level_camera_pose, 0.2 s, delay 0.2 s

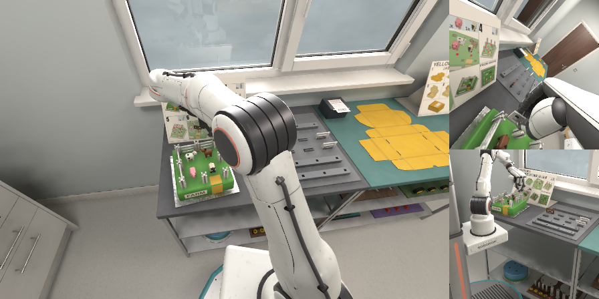R -31 563 555, 12 99 -12, 96 -9 27, 0, tips 22 54 176, 34 74 178, 9 74 178, -14 61 80, -31 59 72. Base. Camera 744, 0 76 65, 100 0 0
R492641389512599488596491527000t500500500i500500500m500500500r500500500l500500500 B500500500

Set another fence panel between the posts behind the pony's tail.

R493642389512599488596491527000t501509497i499496498m500496498l501500500
